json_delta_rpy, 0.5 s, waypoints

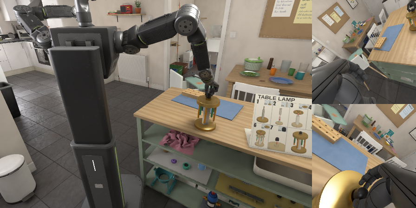R 135 -656 1045, 0 0 -100, 67 -74 0, 28, tips 13 18 105, 20 59 106, 5 59 105, -8 34 53, -18 33 48. L 480 123 1332, -1 -2 -100, -46 89 -1, 37, tips 12 -14 105, 19 -64 105, 5 -64 105, -8 -34 55, -18 -33 50. Base. Camera -842 -379 1476, 89 4 -45, 4 -100 -1

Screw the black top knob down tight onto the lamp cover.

{"right": {"position": {"x": -4.4, "y": 0.2, "z": -2.5}, "rotation": {"roll": -0.1, "pitch": 0.2, "yaw": 62.7}, "grip": 0.34, "thumb": {"thumb_x": -0.2, "thumb_y": 0.4, "thumb_z": -0.1}, "index": {"index_x": 0.0, "index_y": 0.7, "index_z": 0.0}, "middle": {"middle_x": 0.0, "middle_y": 0.1, "middle_z": 0.0}, "ring": {"ring_x": 0.0, "ring_y": -0.1, "ring_z": 1.5}, "little": {"little_x": 0.6, "little_y": -1.0, "little_z": 1.8}}, "left": {"position": {"x": -0.5, "y": -0.1, "z": 0.1}, "thumb": {"thumb_x": 0.3, "thumb_y": 0.1, "thumb_z": 0.0}, "index": {"index_x": 0.1, "index_y": -0.7, "index_z": 0.0}, "ring": {"ring_x": 0.0, "ring_y": -0.1, "ring_z": -0.4}, "little": {"little_x": 0.3, "little_y": -0.1, "little_z": -0.7}}}
